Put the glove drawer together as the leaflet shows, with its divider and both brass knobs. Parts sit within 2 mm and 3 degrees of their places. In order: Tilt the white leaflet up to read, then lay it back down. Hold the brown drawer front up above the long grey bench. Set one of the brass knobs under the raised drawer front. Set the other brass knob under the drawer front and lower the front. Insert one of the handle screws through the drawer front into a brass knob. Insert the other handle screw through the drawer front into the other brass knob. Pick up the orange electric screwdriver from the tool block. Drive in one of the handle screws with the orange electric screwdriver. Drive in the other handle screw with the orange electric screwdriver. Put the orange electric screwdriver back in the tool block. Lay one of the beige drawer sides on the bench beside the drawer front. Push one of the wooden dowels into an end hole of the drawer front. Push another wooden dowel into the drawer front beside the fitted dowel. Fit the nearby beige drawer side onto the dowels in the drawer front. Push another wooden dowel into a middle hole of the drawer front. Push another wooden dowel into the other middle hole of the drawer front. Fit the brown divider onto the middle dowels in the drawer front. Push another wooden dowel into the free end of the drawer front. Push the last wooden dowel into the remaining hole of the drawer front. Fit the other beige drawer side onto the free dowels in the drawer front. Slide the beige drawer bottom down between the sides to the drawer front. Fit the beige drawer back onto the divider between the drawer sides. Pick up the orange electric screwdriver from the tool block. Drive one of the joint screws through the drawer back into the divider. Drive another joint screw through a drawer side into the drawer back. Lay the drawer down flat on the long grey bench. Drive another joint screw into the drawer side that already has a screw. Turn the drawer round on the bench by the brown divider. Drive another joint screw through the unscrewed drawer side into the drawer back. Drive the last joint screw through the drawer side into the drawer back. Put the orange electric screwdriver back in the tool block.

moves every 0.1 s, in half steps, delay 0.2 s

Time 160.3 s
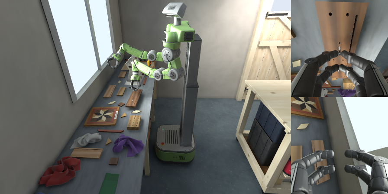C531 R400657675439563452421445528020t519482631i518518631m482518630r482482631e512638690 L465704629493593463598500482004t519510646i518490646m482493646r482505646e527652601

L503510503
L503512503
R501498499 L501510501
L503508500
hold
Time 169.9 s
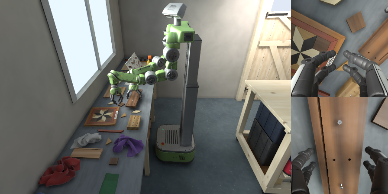C531 R463718615500600500402500518117t519433647i518566647m482567647r482433647e526644659 L429701570500600500591500542016t519516646i518484646m482484646r482516646e505650579

hold
hold
hold
R503498503
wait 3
Rt500507500i500495500m500494500r500505500
Rt500513500i500489500m500489500r500511500
Rt500512500i500489500m500488500r500512500
Rt500507500i500489500m500488500r500511500
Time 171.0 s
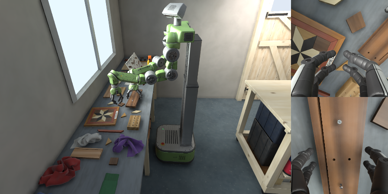C531 R463718615500600500402500518114t519435647i518565647m482565647r482434647e526644659 L429701571500600500591500542016t519516646i518484646m482484646r482516646e505650579

Rt500504500i500496500m500495500r500505500
Rt500492500i500501500m500499500r500501500
Rt500510501i500476499m500475499r500525499
Rt500529499i500451491m500451491r500549491
Rt500544493i500436479m500435479r500566479
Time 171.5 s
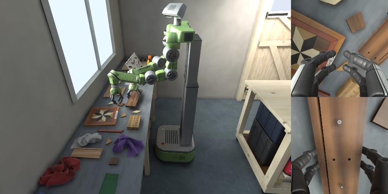C531 R463718615500600500402500518094t519444647i518555647m482554646r482446647e526644659 L429701571500600500591500542016t519516646i518484646m482484646r482516646e505650579

Ri500438480m500437479
R501496501
R501494501
R501492501500496500500t500539495i500441483m500441482r500562482
R503492500500490500500t500535497i500447487m500446486r500557486
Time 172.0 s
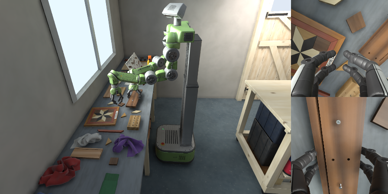C531 R463718615500600500402500518088t519446647i518550647m482550647r482447647e526644659 L429701571500600500591500542016t519516646i518484646m482484646r482516646e505650579

R503494500500488500500t500530498i500452490m500451489r500552489
Rt500528498i500455491m500454491r500549491
Rt500526499i500457492m500456492r500547492
Rt500525499i500459493m500457493r500545493e503522503
R503496503t500526499i500458493m500457492r500547492e503522503 Le497498500
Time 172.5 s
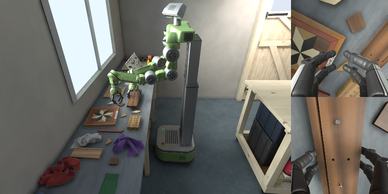C531 R463717615500600500401500512088t519446647i518550647m482551647r482446647e526644659 L429701571500600500591500542016t519516646i518484646m482484646r482516646e505650579

Rt500529498i500455491m500454490r500551490
Rt500531498i500452490m500451489r500553489
hold
R500496503
R500496500
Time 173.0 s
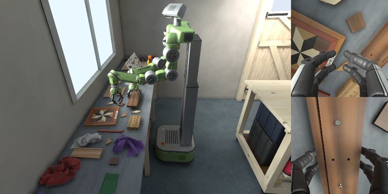C531 R463717615500600500401500512088t519446647i518550647m482551647r482446647e526647659 L429701571500600500591500542016t519516646i518484646m482484646r482516646e505649579

hold
hold
R506498500
hold
R506496503
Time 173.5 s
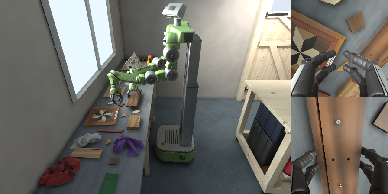C531 R463717615500600500401500512088t519446647i518550647m482551647r482446647e526647659 L429701570500600500591500542016t519516646i518484646m482484646r482516646e505649579

hold
R503496506
R500496506
R498496504
R499496501
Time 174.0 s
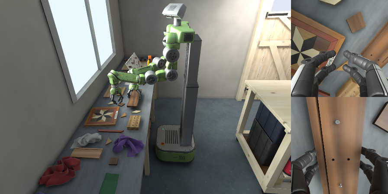C531 R463717615500600500401500512088t519446647i518550647m482551647r482446647e526647660 L429701571500600500591500542016t519516646i518484646m482484646r482516646e505649579

hold
R500496500
R500496497
hold
R503498497
